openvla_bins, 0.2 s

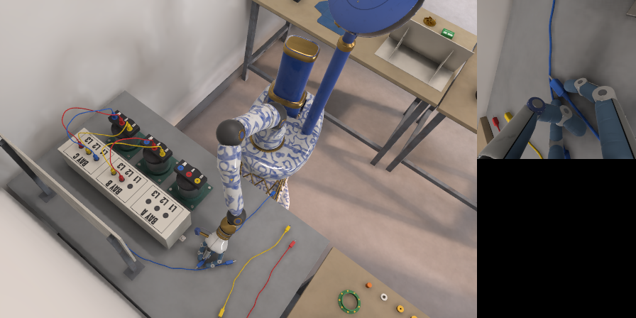R -141 406 1444, -53 78 33, 41 -10 90, 33, tips 0 28 100, 19 11 146, -21 11 146. Base. Camera 1488, 8 -48 -87

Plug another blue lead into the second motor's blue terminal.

127 128 128 128 128 128 60 128 128 130 128 128 128 128 128 128 128 128 128
